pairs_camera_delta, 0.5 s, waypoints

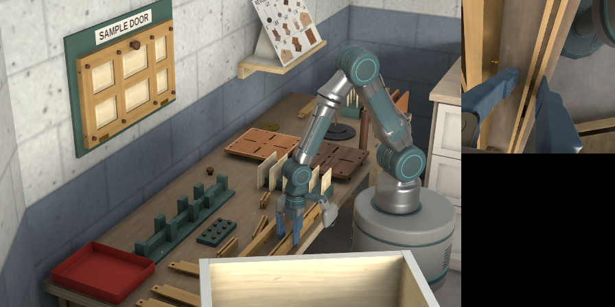R 207 281 2395, 0 90 43, 88 21 -44, 36. Base. Camera 1310, 0 -90 -43

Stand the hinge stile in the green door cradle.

position x=-1 y=+1 z=+1 rotation rx=-0.1 ry=-0.1 rz=+0.1 grip=-36
